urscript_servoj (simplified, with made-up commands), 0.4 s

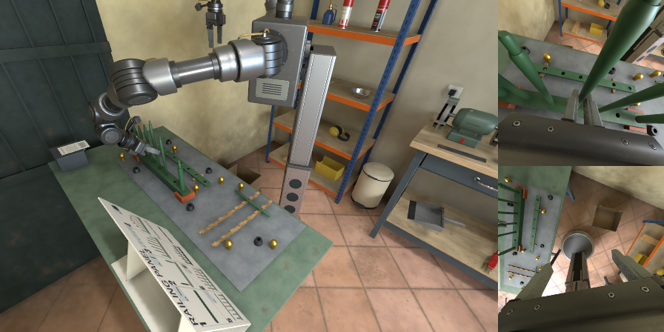R joints 156 17 -125 129 -41 42 -159, 361 -138 506, 0 0 -100, 0 -100 0, 110. L joints 83 37 -123 67 -49 55 5, 498 278 140, -38 -62 -69, -85 53 0, 11. Torso joints 905. Base. Camera -37 1026 710, 14 -79 -60, -98 -21 6
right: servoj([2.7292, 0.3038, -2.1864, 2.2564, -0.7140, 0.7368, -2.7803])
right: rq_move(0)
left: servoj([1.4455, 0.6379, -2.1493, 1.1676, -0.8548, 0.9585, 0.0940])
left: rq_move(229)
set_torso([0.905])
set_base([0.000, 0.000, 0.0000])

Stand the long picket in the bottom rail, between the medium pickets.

left: servoj([1.4236, 0.6252, -2.1542, 1.1397, -0.8428, 0.9622, 0.0846])
left: rq_move(255)
set_base([0.000, 0.000, -0.0002])
